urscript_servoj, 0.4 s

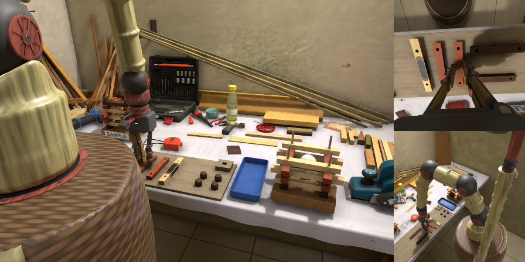R joints 7 28 44 95 -1 13 12, 498 -59 32, 0 0 -100, 31 95 0, 19. Torso joints 415. Base. Camera -325 -288 503, 92 6 -40, 5 -100 -3
servoj([0.1258, 0.4849, 0.7692, 1.6557, -0.0102, 0.2224, 0.2026])
rq_move(218)
set_torso([0.415])
set_base([0.000, 0.000, 0.0000])

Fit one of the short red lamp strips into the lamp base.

servoj([0.1251, 0.4731, 0.7663, 1.6636, -0.0099, 0.2291, 0.2030])
rq_move(255)
set_base([0.000, 0.000, 0.0001])
